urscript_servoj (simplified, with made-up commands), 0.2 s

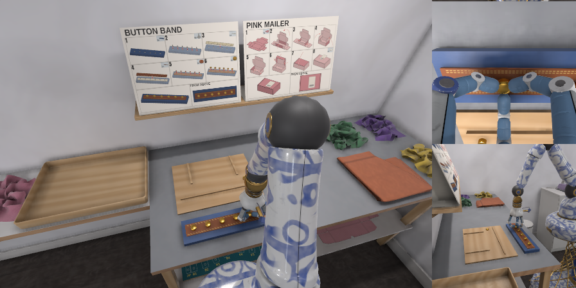R joints 19 29 3 129 -4 22 -73, 394 -103 34, -1 0 -100, 51 86 0, 15, tips 0 -16 132, 14 8 132, -13 7 132. Torso joints 497. Base. Head -15 41. Camera 20 130 769, 73 -19 -66, -26 -97 0
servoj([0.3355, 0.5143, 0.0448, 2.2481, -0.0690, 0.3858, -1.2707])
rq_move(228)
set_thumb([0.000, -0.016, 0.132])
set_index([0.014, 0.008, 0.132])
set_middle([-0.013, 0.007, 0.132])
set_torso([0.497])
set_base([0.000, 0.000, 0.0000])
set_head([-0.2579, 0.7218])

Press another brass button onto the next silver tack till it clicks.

servoj([0.3331, 0.5437, 0.0421, 2.2432, -0.0716, 0.3636, -1.2682])
rq_move(255)
set_thumb([0.000, -0.014, 0.131])
set_index([0.009, 0.005, 0.130])
set_middle([-0.010, 0.004, 0.130])
set_base([0.000, 0.000, 0.0005])
